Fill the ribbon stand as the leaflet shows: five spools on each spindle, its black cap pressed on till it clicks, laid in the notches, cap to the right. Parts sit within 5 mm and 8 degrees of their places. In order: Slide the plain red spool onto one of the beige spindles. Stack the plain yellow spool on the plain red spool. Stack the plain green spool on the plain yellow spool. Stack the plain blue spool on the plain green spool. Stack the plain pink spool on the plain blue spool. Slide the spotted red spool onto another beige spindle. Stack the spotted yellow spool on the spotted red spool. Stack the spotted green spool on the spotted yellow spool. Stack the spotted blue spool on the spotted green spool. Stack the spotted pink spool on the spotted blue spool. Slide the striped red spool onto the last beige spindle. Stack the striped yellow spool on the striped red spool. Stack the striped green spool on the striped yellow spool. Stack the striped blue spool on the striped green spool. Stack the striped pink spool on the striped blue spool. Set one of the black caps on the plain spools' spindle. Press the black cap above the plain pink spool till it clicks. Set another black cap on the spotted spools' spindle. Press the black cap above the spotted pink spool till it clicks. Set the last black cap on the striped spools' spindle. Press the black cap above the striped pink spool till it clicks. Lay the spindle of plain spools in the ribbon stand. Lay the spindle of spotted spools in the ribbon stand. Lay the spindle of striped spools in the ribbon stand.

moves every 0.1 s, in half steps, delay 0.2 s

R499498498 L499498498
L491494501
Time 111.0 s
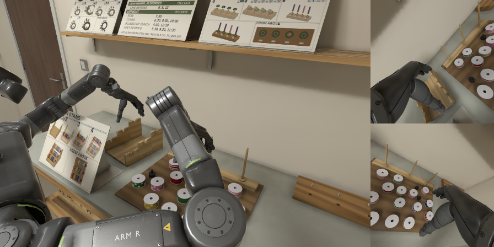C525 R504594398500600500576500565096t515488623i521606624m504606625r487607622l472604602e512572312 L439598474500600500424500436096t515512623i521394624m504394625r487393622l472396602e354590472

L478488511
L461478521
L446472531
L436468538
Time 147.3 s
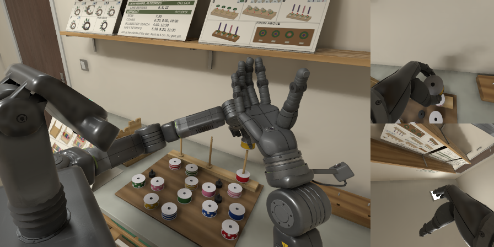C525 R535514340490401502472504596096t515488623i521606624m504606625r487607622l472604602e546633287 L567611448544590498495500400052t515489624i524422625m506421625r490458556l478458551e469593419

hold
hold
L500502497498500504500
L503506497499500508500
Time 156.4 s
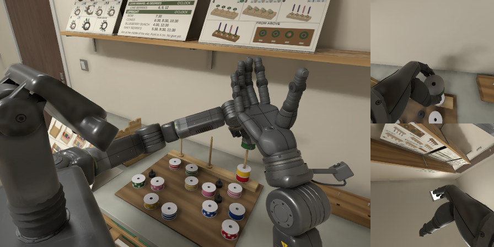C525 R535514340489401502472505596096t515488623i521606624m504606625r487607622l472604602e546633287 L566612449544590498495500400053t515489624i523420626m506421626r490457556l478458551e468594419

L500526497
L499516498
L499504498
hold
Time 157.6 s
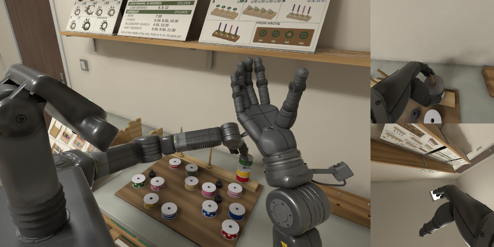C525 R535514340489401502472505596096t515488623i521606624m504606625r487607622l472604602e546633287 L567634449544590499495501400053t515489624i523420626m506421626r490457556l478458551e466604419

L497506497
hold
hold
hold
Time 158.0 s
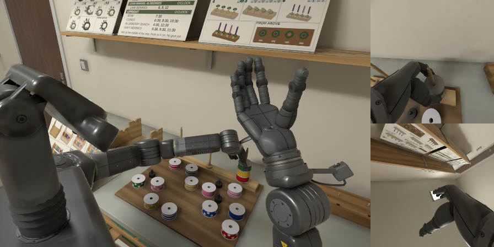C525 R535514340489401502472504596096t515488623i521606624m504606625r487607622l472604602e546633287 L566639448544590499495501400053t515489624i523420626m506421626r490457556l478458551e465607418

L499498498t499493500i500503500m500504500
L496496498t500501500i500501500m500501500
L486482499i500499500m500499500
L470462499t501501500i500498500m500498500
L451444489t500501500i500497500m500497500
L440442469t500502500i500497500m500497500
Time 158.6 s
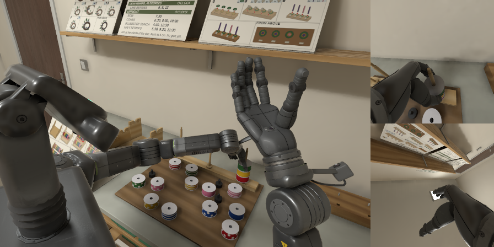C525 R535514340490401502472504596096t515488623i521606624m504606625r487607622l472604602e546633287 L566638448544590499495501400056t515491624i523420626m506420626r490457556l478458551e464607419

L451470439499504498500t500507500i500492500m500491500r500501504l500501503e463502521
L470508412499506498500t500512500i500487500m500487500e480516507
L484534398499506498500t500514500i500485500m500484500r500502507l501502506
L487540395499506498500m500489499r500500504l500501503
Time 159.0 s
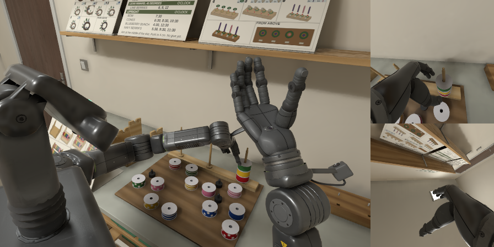C525 R534514340489401502472505596096t515488623i521606624m504606625r487607622l472604602e546633287 L556629443545589499495501400063t515493625i523415626m506415626r490457557l478459551e456606424

L489542397499508498500r500499503
L488544400499508498500r500500502l500500502
L488552405499508498500
L490554414499506498500e507532481
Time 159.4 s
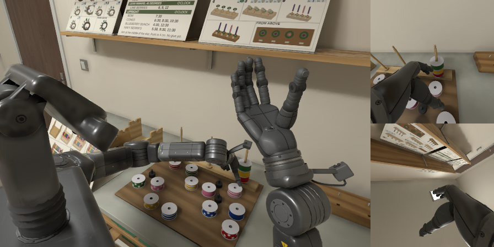C525 R535514340490401502472505596096t515488623i521606624m504606625r487607622l472604602e546633287 L553636422546589496490501400092t515507625i524400626m506400625r490458563l478460556e455613423

L492548438498504501500r500501501l501500502
L495534463500504500500r500501501
L496520483r500501501
L498508494r500500501
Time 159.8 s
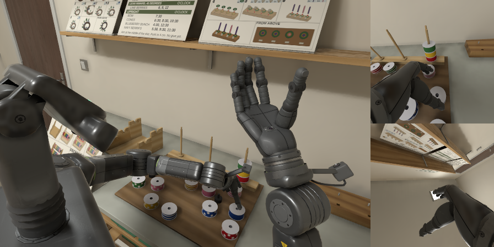C525 R535514340489401502472504596096t515488623i521606624m504606625r487607622l472604602e546633287 L551647406546588494486500401093t515507625i523400626m506399625r490459565l478460558e456620419

L499500498
hold
L499498498
hold
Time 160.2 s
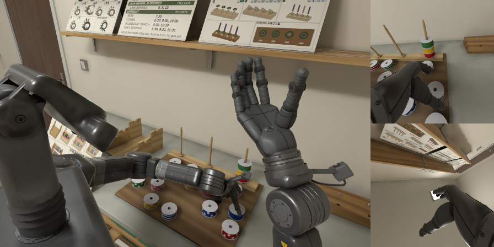C525 R535514340490401502472504596096t515488623i521606624m504606625r487607622l472604602e546633287 L551650403546588493485501401093t515507625i523400626m506399625r490460566l479460559e456622418

hold
L499512498t500495500i500504500m501506500
L499526498t500490500i500510500m501512500
L497542497t500489499i500510499m500512500
L499546498499500498500t500490499i500509499m500512500
L499540498t500489500i500510500m500512500
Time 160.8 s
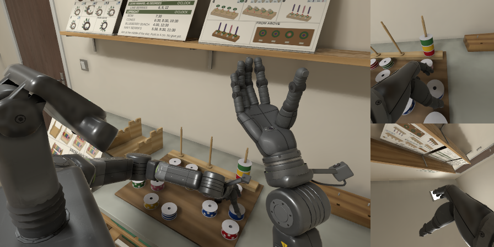C525 R535514340490401502472504596096t515488623i521606624m504606625r487607622l472604602e546633287 L551654403546588493485500401077t515500625i523407626m507408625r490460566l479460559e456623418

L497524500t500496500i500502500m500502500
L497510500t500486499i500507500m500505499r500500498l500500499
Lt499501500i500503500m500501500r500501500l500501500
Li500505500m500500501r500500501
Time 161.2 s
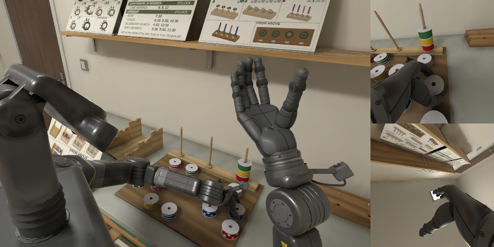C525 R535514340490401502472505596096t515488623i521606624m504606625r487607622l472604602e546633287 L551661403547588493485500401059t516490624i523416625m506417625r490460566l479460559e454627416

Lt500492500m500504500r500500501
Lt501477497i499509499m500509498r500499498l500499498
L499494498t502467493i499514498m499515496r500500497l501500497
L499476498500498500500t502472494m499514496r500500497l501499497e507486505
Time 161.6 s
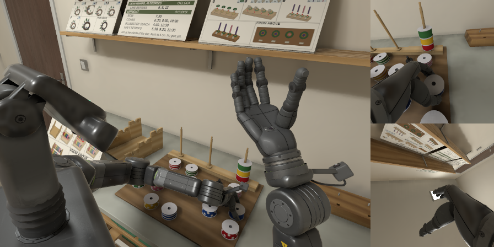C525 R535514340490401502472504596096t515488623i521606624m504606625r487607622l472604602e546633287 L551661403547588493485500401055t515488624i523419625m506418626r490460566l479461559e454627416

L499452498t502474495m500514497r500500497l501499497e514476507
L502424506501494502500t502478497i499511499m500512498r500500497l500500498e521466509
L506408516500492503500t501481497i499509499m500509498r500500497l500500498e525458508
L513404537500492503500t501484498i499508499m500508499r500500497l500500498e525452511
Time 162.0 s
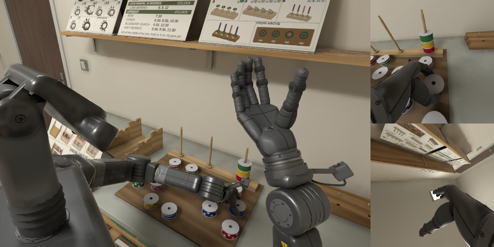C525 R535514340489401502472504596096t515488623i521606624m504606625r487607622l472604602e546633287 L551655403547588493486500401052t515486624i524420625m506419625r490460562l479460555e455625417

L518414555501492502500t501487499i500506500m500507499l500499498e517452511
L523420570501492502500t500488499m500506499r500499497l500499498e517452511
L524422574500490500500t500488499l500499498e518450509
L524424574500490500500i499507499m500507499
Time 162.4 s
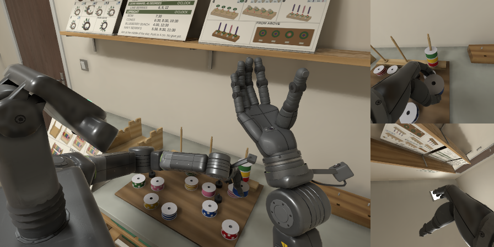C525 R535514340490401502472504596096t515488623i521606624m504606625r487607622l472604602e546633287 L554638412545589496492500400053t515487625i524419626m506419625r490460559l479460553e460616419

L525424573500492500500t501486499i499508499r499499499l500499499
L525426573501492502500
L525426576501492502500
L525434579501490502500t501484498r500498499
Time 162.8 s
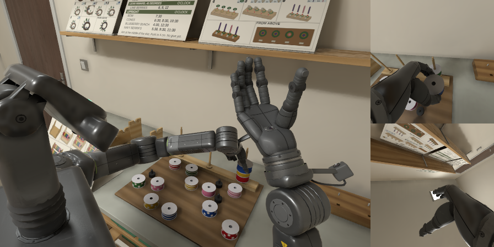C525 R535514340490401502472504596096t515488623i521606624m504606625r487607622l472604602e546633287 L559623428545589499498499400053t514488625i523420625m506419625r490459557l478459551e463606420

L525446579500490500500m500507499
L521470566i499508499
L515492545502496499500
L507502523
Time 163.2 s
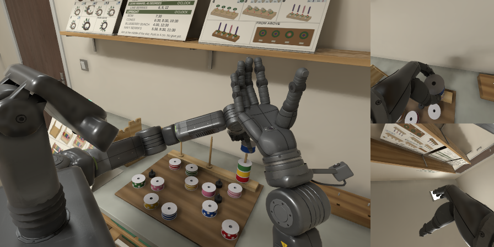C525 R535514340490401502472504596096t515488623i521606624m504606625r487607622l472604602e546633287 L565611444544590501504499400053t515487625i524420625m506420625r490457556l478458551e469595418

Lt501486498i499507499m500506499
Lt501487498
hold
hold
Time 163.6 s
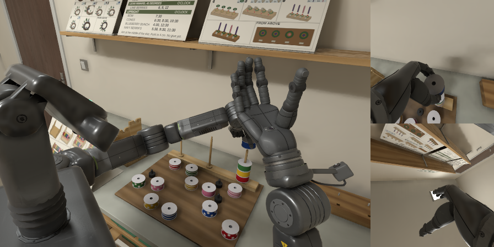C525 R535514340490401502472504596096t515488623i521606624m504606625r487607622l472604602e546633287 L567611448544590502505500400053t515487625i524420625m506420625r490457556l478458551e471593417

L499504498498500504500
L497508497498500507500
L497514497497500505500
L497520497
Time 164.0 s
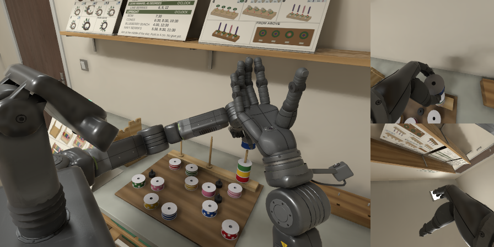C525 R535514340489401502472505596096t515488623i521606624m504606625r487607622l472604602e546633287 L566612448542591501506499400053t515487624i523420625m506420625r490457556l478458551e472593416

L499528498e498510501
L499528498e497510503
L497516500
hold
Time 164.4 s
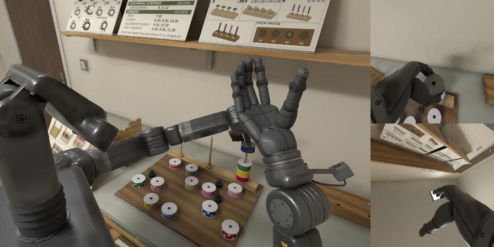C525 R535514340490401502472504596096t515488623i521606624m504606625r487607622l472604602e546633287 L566617448541591501506498400053t515487624i523420625m506420625r490457556l478458551e472594416

hold
hold
L499512498
L499530498
L499550498
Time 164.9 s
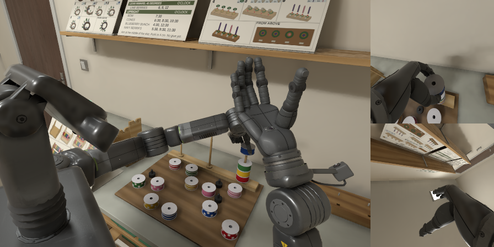C525 R535514340489401502472504596096t515488623i521606624m504606625r487607622l472604602e546633287 L566618448541591500506498400053t515487624i523420625m506420625r490457556l478458551e471595416

L497558500
L496550498
L497530497
L497512497
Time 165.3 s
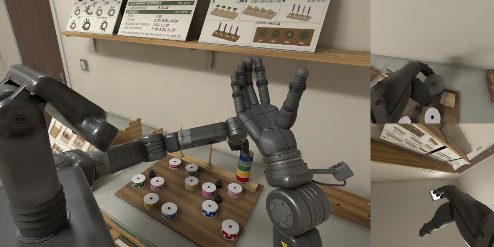C525 R535514340490401502472505596096t515488623i521606624m504606625r487607622l472604602e546633287 L566629448541591500506498400053t515487624i523420625m506420625r490457556l478458551e470600416

L499502498
hold
hold
hold
L497498500t500493500i500504500m500503500
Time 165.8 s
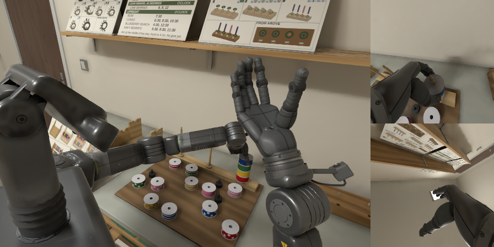C525 R535514340489401502472504596096t515488623i521606624m504606625r487607622l472604602e546633287 L566632448541591500506498400053t515487624i523420625m506420625r490457556l478458551e470603416

L496496498t500501500i500501500m500501500
L483480499i500499500m500499500
L465462496t500501500i500498500m500498500
L438452489t500501500i500497500m500497500e451492539
L419460482t500502500i500497500m500497500
L411502473502500499500t500507500i500492500m500492500r500502504l501502502
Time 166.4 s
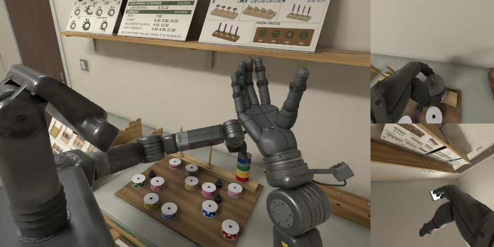C525 R535514340490401502472504596096t515488623i521606624m504606625r487607622l472604602e546633287 L563628448541591501506498400056t514490624i524418625m506418626r490457556l478458551e467603418

L415548465502500496500t500512500i500487500m500487500r500501503l501503503
L418578459t501515500i500485500m500485500r500502507l500502505
L421580459499500496500i500491500r500500504
L424580460500500494500i500496500r500500504l500500503e420544510
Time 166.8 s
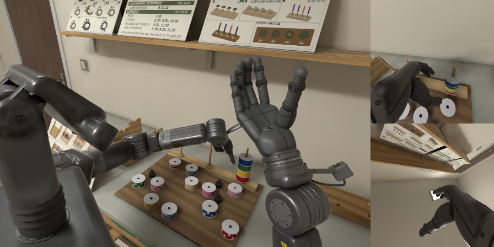C525 R534514340489401502472505596096t515488623i521606624m504606625r487607622l472604602e546633287 L547628443543590502506499400071t514496625i524410626m506410626r490458559l479460553e452607426

L427576460t500501500r500500502e423536508
L443558467500500497500r500500502l501500502
L462538477
L483518489r500501502l500500502
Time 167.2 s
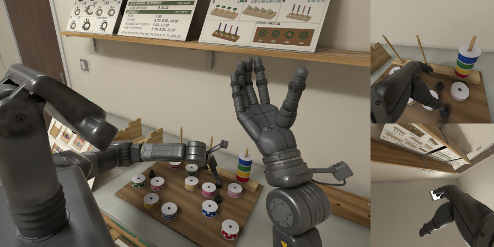C525 R535514340489401502472505596096t515488623i521606624m504606625r487607622l472604602e546633287 L532644435546589503506500400092t515507624i524400626m506400626r490459563l478461557e436617429

L490508495500500500500r500501501
Lr500501501l500500501
hold
hold
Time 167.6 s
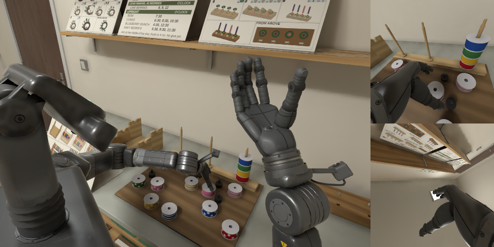C525 R535514340489401502472505596096t515488623i521606624m504606625r487607622l472604602e546633287 L527650433547588503506500400092t515507624i524400626m506400626r490459565l478461559e431620429

L500510497t500495500i500505500m500505500
L500526497t500489500i500511500m500510500
L497542497t500489500i500511500m500511500
L497548497t500490500i500510500m500511500
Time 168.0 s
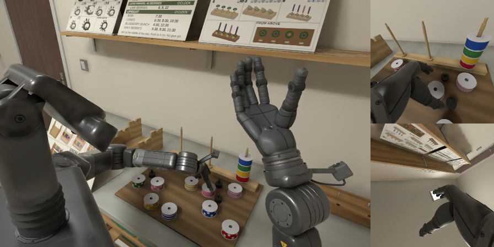C525 R535514340489401502472505596096t515488623i521606624m504606625r487607622l472604602e546633287 L526652432547588503506500400086t515504625i524403626m506402626r490460566l479461559e431620428

L497540497t500489500i500511500m500512500
L499526498t500499500i500499500m500500499
L499508498t500491500i500503500m500503499r500500499l500500499
L499502498t501479497i499509499m500509498r500500497l501500498
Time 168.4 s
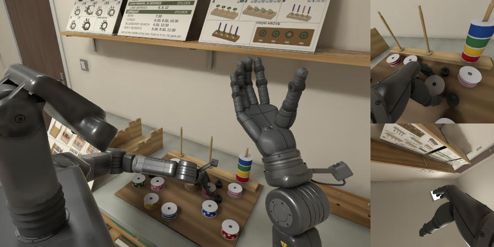C525 R535514340489401502472505596096t515488623i521606624m504606625r487607622l472604602e546633287 L526660432547588503506500400058t515490625i524418626m506417626r490460566l479461559e429624427

Lt502467493i499518498m500517497l501500497
Lt502470493i499517498m500516497r500500497
Li498518497m500517496r500500497l501500497
L499492498t501475495i498515498m500515497r500500497
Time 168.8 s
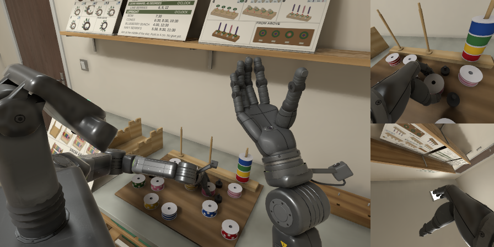C525 R535514340489401502472505596096t515488623i521606624m504606625r487607622l472604602e546633287 L526661432547588503506500400052t516485624i524418626m506418625r490460563l479461557e429624426

L499472498t501479496i498513499m500512498r500500497l500499498e502484509
L502446499t501482497i499510499m500510499r500500497l500500498
L514416504t501485498i499508499m500508499l500500498
L529398510t501487498i499507499m500507499r500499498l500499498
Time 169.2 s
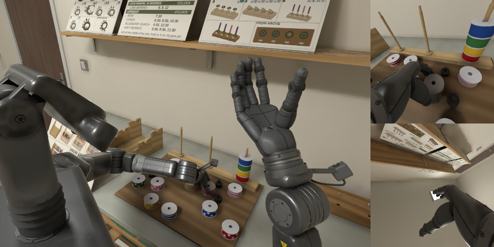C525 R535514340490401502472505596096t515488623i521606624m504606625r487607622l472604602e546633287 L526658432547588503506500400052t515486625i524419626m506419625r490460560l479460554e429623427

L551394517500500503500t500489499e564454504
L568404524i499506500m500506499r499499499e575450499
L577408529t500487499r499499499l500499499
L577410529501500502500t501485498i500507500m500507499
